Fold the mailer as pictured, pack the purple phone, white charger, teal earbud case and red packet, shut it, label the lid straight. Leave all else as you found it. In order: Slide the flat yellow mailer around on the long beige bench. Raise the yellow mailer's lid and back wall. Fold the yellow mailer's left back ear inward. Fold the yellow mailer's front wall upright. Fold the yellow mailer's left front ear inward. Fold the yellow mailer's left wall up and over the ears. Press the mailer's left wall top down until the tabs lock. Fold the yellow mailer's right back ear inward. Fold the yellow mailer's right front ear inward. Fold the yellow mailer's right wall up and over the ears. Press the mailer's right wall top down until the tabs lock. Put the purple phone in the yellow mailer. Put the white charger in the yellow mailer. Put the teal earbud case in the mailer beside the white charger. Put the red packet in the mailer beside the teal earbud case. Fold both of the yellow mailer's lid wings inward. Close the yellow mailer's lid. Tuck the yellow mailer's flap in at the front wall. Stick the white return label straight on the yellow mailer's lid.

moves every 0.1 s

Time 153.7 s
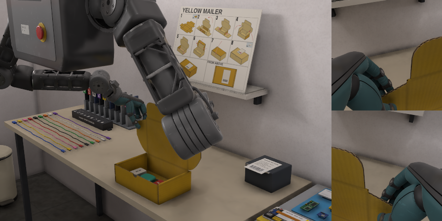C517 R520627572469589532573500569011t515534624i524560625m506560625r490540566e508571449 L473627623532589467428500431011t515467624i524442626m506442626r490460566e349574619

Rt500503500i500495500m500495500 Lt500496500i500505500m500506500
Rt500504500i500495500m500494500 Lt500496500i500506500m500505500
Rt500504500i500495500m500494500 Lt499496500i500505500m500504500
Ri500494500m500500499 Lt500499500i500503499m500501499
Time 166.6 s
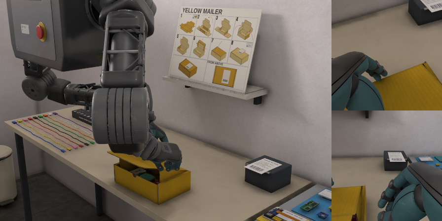C517 R495634542491585552593489534002t515538624i524555625m507555625r490540566e476557427 L488645587505590458429474435096t515510623i524394624m507394625r490460566e382586623

R495499498495480496500i500501500 L494510495514500486500
R496499498495480496500m500501501 L494510495513501486500
R496499498495480495500e540489501 L495509496511501489500
R495499498495481496500r500500501 Lt499498500
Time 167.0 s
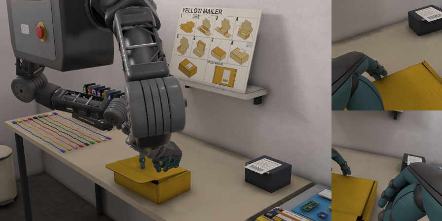C517 R493634541484590542580487559004t515538625i524557625m507556626r490540566e490553426 L486648586520594472426496433096t516508623i524394624m507394625r490460566e374587618

R496499498495481496500 L499503500503500497500
R495499498494480496500
R495500498494480496500
R495499498495480496500
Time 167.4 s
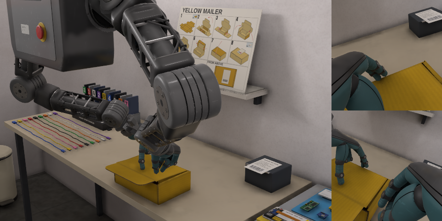C517 R491634540479593529560489579004t515538625i524557625m507556626r490540566e505549429 L486649586522594473426498433096t516509623i524394624m507394625r490460566e373587617

R495499499495481496500 L500501500
R494499499495481496500 L500501500500500500500
R494499499495481496500
R494500499495480496500
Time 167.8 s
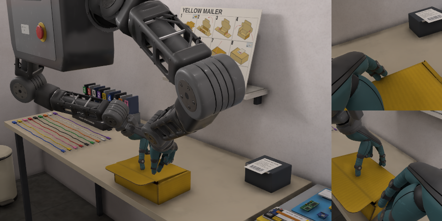C517 R489634539479596517537492593004t515538625i524557625m507556626r490540566e515545432 L486649586521594473426497432096t516509623i524394624m507394625r490460566e373587617

R492501502496480496500
R490502505497480497500
R487503507497480497500
R486503509497480497500
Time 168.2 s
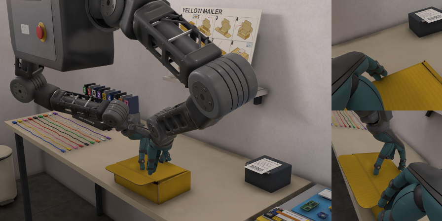C517 R484635541481598506509496599004t515538625i524557625m507556626r490540566e521547438 L486649586521594473426497432096t516509623i524394624m507394625r490460566e373587617

R484504512498479497500
R482506515499479498500
R480507517500479498500
R479507518500480499500
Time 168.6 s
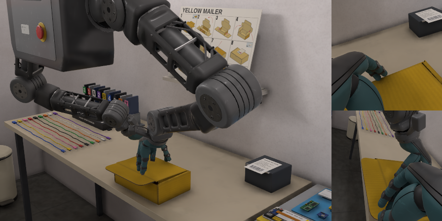C517 R477637547483599499481497598004t515538625i524557625m507556626r490540566e526554446 L486649586521594473426497432096t516509623i524394624m507394625r490460566e373587617

R479507518500479499500 Lt498498500
R479507518500479498500
R479507518500479498500
R479507518499480498500
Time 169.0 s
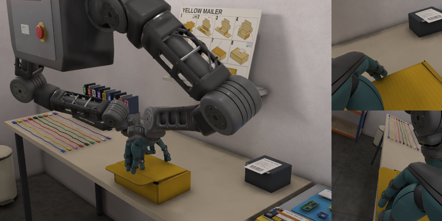C517 R469640554486599494454499589004t515538625i524557625m507556626r490540566e529562460 L486649586521594473426497432096t515509623i524394624m507394625r490460566e373587617

R479507519499480499500
R478507519500479499500
R482506515500483499500
R491503508500491499500
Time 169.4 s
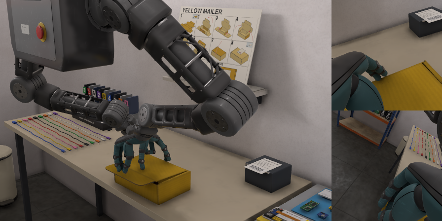C517 R462643561490599491433500574004t515538625i524557625m507556626r490540566e531568475 L486649586521594473426497432096t515509623i524394624m507394625r490460566e373587617

R498501502500497500500
R500500499
hold
Lt500499500
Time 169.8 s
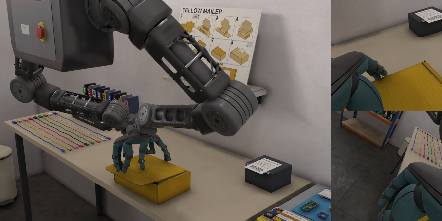C517 R461643561490599490432500573004t515538625i524557625m507556626r490540566e531569477 L486649586521594473426497433096t515508622i524394624m507394625r490460566e373587617

L500500500
hold
hold
Lt501500500
hold
hold
Lt500502501
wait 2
Lt500501500
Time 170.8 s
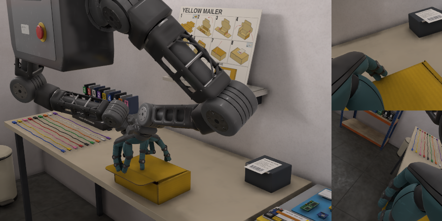C517 R461643561490599491432500573004t515538625i524557625m507556626r490540566e531569477 L486649586522594473426498433096t515510623i524394624m507394625r490460566e373587617

Lt500502499
R500506500501500499500 L500502500499500501500
R500517499503500497500 L500504500498499502500t500501500
R499525499505500495500 L499505501t500501500
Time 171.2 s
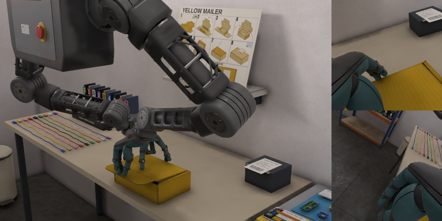C517 R462647561493599493432500573004t515538625i524557625m507556626r490540566e530570477 L487649587521594472427496432096t515512623i524394624m507395625r490460566e374587617

R499527498507500492500 Lm499499501
R499526499510500490500
R499526498512500488500 L499505499499500502500m498499501
R499528498512500487500m500502501 Lm497499501
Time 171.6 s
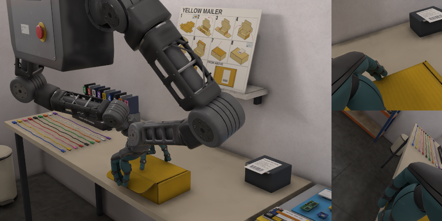C517 R461656561507600507432499573002t515538625i524557625m506554624r490540566e524574473 L487649587521594473427497432096t515513623i524394624m508395625r490460566e373587616

R500531497511500487500
R502525498509500490500m500504502 L499504500496500504500m497498501
R506514501506500493500m500505502 L501501502491500509500
R510497505504500496500m500503501e501499498 L503499504488500512500m497499501e517499516
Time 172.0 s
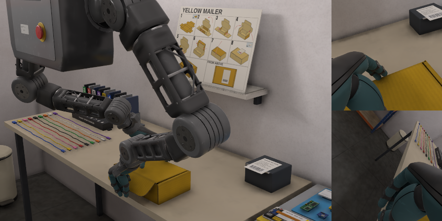C517 R462664561519597517432500573005t515538625i524557625m507558625r490540566e515578468 L487648587516593467427489432096t515513623i524394624m508392625r490460566e375587618

R511482508503500496500e507495498 L503499504488500513500
R511473509503501496500 L501500503489500513500m496502501
R511470512504501496500m499499500 L500501501489500512500m496505502
R515474514504501496500 L500502501489500512500m495509503
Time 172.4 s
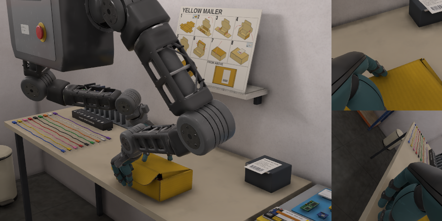C517 R466655563523595522431500573005t515538625i524557625m507558626r490540566e517576466 L488645588504590457430472435096t515513623i524394624m508383623r490460566e381586623

R517478516505501495500m498498500 L500502501489500512500m495513504
R516484514504501496500 L499502500488500513500m495516504
R515489514 L497503499488500513500m495518504
R515493513m499497499 L497505499488500513500m495520504
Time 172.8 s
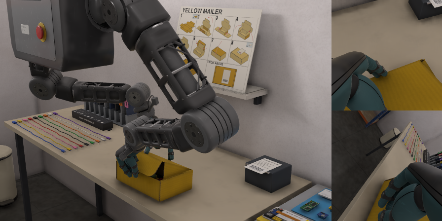C517 R470650568527593525431501573005t515538625i524557625m507559627r490540566e519575466 L490643590493583445434455440096t517518621i524394624m507389624r490460566e387586625

R512495511500501500500 L498507500488499514500t498496502m495519504
R507496507500501501500m499496498 L498507499489499513500t497491503m495515503
Lt497490503
R500499500m499497499
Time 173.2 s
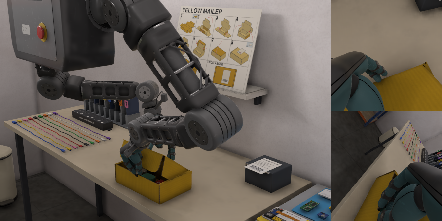C517 R472649570527593525431500573004t515538625i524557625m506557625r490540566e521574468 L491642591485577438440443444096t515511623i524394624m506398626r490460566e393586626

Rm499497499 Lt498496501m496507502
Lm496506502
Lm496505502
Lm496504502
Lt498498501m496503502
Rm500498499 Lm496502501
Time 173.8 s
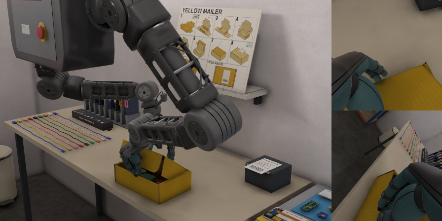C517 R472649570527593525431500573004t515538625i524557625m506556625r490540566e521574468 L491642591485577438440443444096t515511623i524394624m506398626r490460566e393586626

Lm496501501
Lt498499500m497500501
Rm500499500 Lm497499501
Lt498500500m497498501
Lm497497501
Lm497497500
Lt499501499m497496500
Rm500499499 Lm497495500
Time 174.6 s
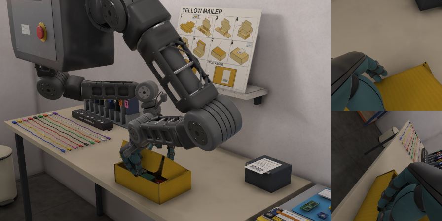C517 R472649570527593525432500573004t515538625i524557625m506556625r490540566e521574468 L491642591485577438440443444096t515510624i524394624m506397626r490460566e393586626

Lt499502499m497495500
Lm496494500
Lt499502499m496493500
hold
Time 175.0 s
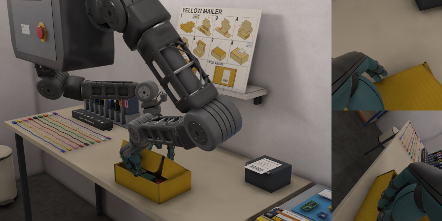C517 R472649570527593525432500573004t515538625i524557625m506556625r490540566e521574468 L491642590484577438440442444096t515512623i524394624m506397625r490460566e393586626

Lm497492500
hold
Lt500499500m497491500
Lt500497500m496490499
Lt500496501
Rm500500501 Lt500495501m496490499
Lm497490499
Lt501496501m497489499
hold
Rm499499499 L493510495500500501500m496489499
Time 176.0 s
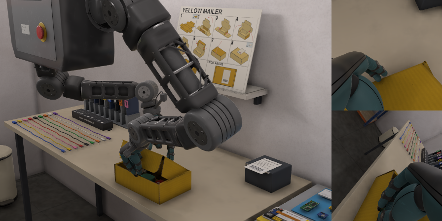C517 R472649570527593525432500573004t515538625i524557625m507557626r490540566e521574468 L491641590484576437440442445096t515510622i524394624m506396625r490460566e393586626

R500499499 L492511493504500497500m496488499
R499499499 L490512492507500493500
L489513491509500491500m497487498
L490514492510500491500
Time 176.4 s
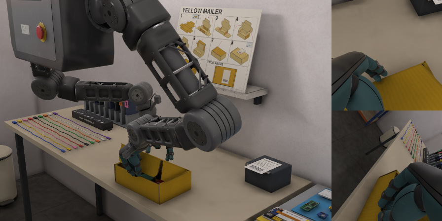C517 R472650569527593524432500573004t515538625i524557625m506558626r490540566e521574468 L490643589492583444435454440096t516509623i524394624m506395626r490460566e388586625

R501496502 L491514492512500490500t500498501m497487497
R494495493m500499499 L492514493512500489500e481500492
R483489483 L492514494512500488500e481500491
R484487476499498497500t500489500i500510500m500511500 L493514495512500488500e481501489
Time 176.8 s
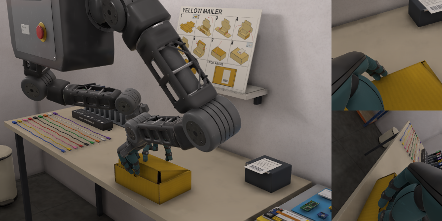C517 R469647567527593525432500573003t515538625i524557625m506555624r490540566e519574465 L488646588507591460429476434096t516507624i524394624m505388625r490460566e380586622

R500490475497494490500m500512501 L493513495513500487500m499498499e481502486
R517493477497490485500i500508500 L495509495513500486500m502508502e482501484
R524495478496488483500 L496509496514500486500t498500499m503510502
R523496477496488483500 L497501497511501489500t498484502i500516502m502519502
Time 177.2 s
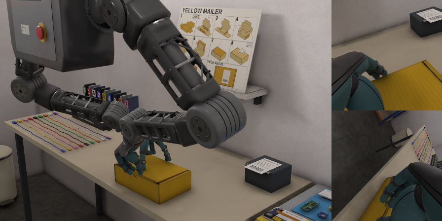C517 R473643557539588525425515565025t515527625i524567625m506567625r490540566e522569460 L487650587524594476427502432096t517508623i524394624m505389625r490460566e373587616

R523497477496488483500 L500485500506501493500t498483501i500516501m501505500
R523497479496488483500 L502477505503504497500t499485501i500513500m500501500
R525497482496488483500 L501480507503509500500t500492500i500510500
R527497486496489483500 L498489509504514502500t500493500i500512500
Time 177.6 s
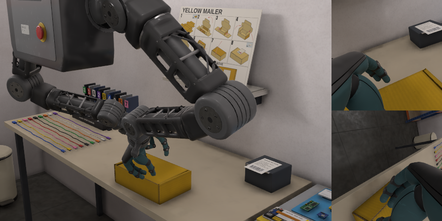C517 R483642549555579528422537550025t515527625i524567625m506567625r490540566e526563457 L487644588529594481423510437072t515491625i524413625m506394625r490460566e370585618

R530498489496489483500 L496494510504517502500t500494500i500512500
R533499496496488483500 L495497510504519501500t500493500i500510500
R536500501495488484500 L495498510505519501500t500492500i500505500
R539501507495488484500 L495499509505519502500t500498500m500505501e505482533
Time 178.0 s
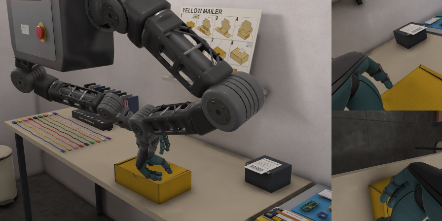C517 R496640546567567533426557535025t515527625i524567625m506567625r490540566e530559457 L484642592522596481410512458057t515482625i524426625m506394625r490460566e371580630

R543502512495488483500 L495499509505519502500t501485497i499509498m500514501r500500498e507481532
R546503516494488483500 L495499510504519502500t500498500i500501500m500510500r500500501e507480531
R547503520494488484500 L495499509504519501500m500510499r500500501e507480528
R548503521494489484500 L495498509504519501500t499505501m500511500r500500501
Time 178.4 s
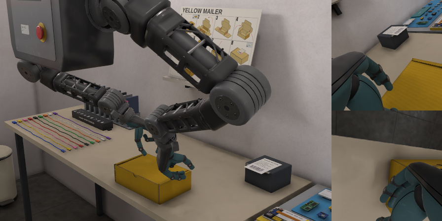C517 R514641552574554540436575517025t515527625i524567625m506567625r490540566e535557462 L482642595515597483402512484044t515477624i524429625m506406625r490460566e374572642

R548503522494488484500e512497520 L495498509505519502500m500512500
R548505521494488484500e512496520 L495498510505519502500m500512500
R549506521494488484500 L495499509505519502500m500512500
R550510519494489484500 L495499509504519502500t501491498i499504499m500503499r500500499
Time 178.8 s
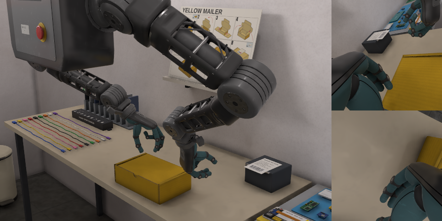C517 R534642561577540549453588501025t515527625i524567625m506567625r490540566e539556469 L480641599509599487401510511039t515479625i524428625m506422626r490460566e378564652

R550515517494489485500 L495499508504519502500t502480495i499510498m500505498r500500497
R551521515494488485500 L495498509505518501500t500502500i500499500m500503500r500499500
R552525513494488485500 L495498508505518501500r500500501
R542522509496491488500 L495499508504519502500
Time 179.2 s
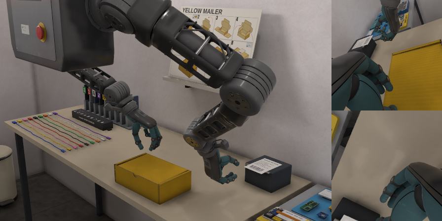C517 R555649567576529558474596487025t515527625i524567625m506567625r490540566e541557477 L477641602504600492407507537031t515474624i523430625m506427625r490459565e384555660

R522512505 L495499509504519502500
L495498508505519502500
R499500499499500500500 L494499507505519502500
L496499506504515501500
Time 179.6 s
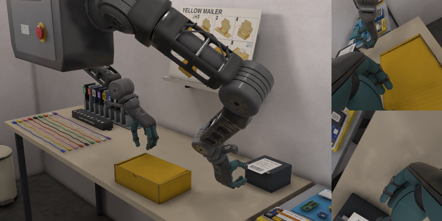C517 R560652568575526560480597484025t515527625i524567625m506567625r490540566e541558479 L475640606500600498420501560036t515478624i524428625m506427625r490460566e393545666

R501500500500500500500 L499499504502508501500
hold
hold
hold
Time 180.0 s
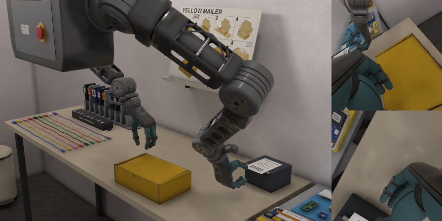C517 R561652568575526560480597484025t515527625i524567625m506567625r490540566e541558479 L475640607500600500425500566036t515478624i524428625m506427625r490460566e395542667

R506500506
R513501512
R518501517
R518502516500501500500
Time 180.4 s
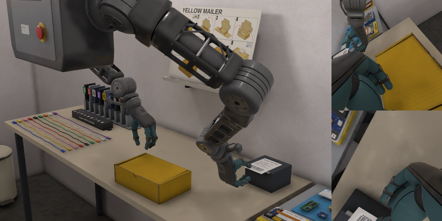C517 R565652572575526560480597484025t515527625i524567625m506567625r490540566e541558482 L475640607500600500424500566036t515478624i524428625m506427625r490460566e395542667

R517502515
R516502515
R511501510
hold
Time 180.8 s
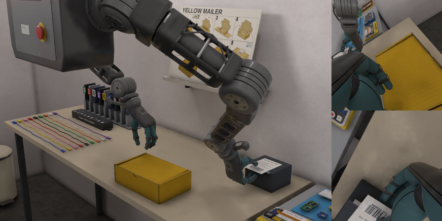C517 R571652578576526560480597485025t515527625i524567625m506567625r490540566e542559487 L475640607500600500424500566036t515478624i524428625m506427625r490460566e395542667

hold
Rt500507500i500495500m500495500
hold
Rt500507500i500495500m500495500
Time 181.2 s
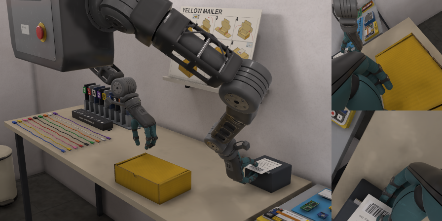C517 R571652578576526560479597484017t515532625i524563625m506563625r490540566e542559487 L475640607500600500424500566036t515478624i524428625m506427625r490460566e395542667

Rt500506500i500495500m500495500
Rt500505500i500495500m500495500
Rt500506500i500495500m500495500
Rt500506500i500494500m500495500
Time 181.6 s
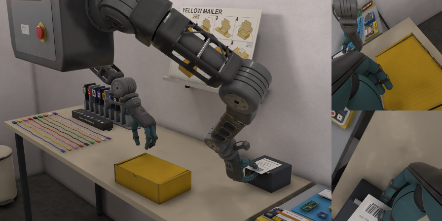C517 R571652578576526560479597484005t515538625i524557626m506557626r490540566e542559487 L475640607500600500424500566036t515478624i524428625m506427625r490460566e395542667

Rt500501500i500494500m500495500
R500499500t500500499i500494500m500495500
R498494497t501509497i499498499m500498499r500500499
R495486495t502520493i498494496m500495496r500500497
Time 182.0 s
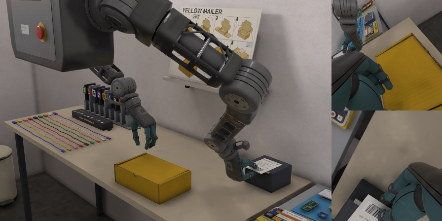C517 R571652577576526560480597485000t515539625i524552626m506553626r490540566e542558487 L475640607499600500424500566036t515478624i524428625m506427625r490460566e395542667

R489480491t503528488i497489494m499490493 L500500500
R482477486t503527487i497487492m499488492r500500497
R478473485t503526488i496485493m499486492r500500497
R475470486t503525488r500500497e504486481
